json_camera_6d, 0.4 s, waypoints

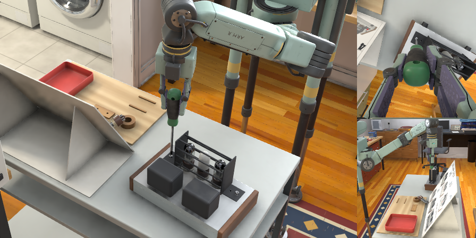R -11 -38 1289, -5 76 65, 98 15 -11, 31. Base. Camera 1037, 4 -76 -65
{"arm": {"position": [-0.011, -0.038, 1.289], "rotation": [0.182, -0.634, 0.751, 0.982, 0.153, -0.109], "gripper": 0.031}, "base": [0.000, 0.000, 0.000]}

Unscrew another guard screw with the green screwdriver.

{"arm": {"position": [-0.012, -0.034, 1.294], "rotation": [0.183, -0.634, 0.751, 0.982, 0.153, -0.110], "gripper": 0.019}, "base": [0.000, 0.000, 0.000]}
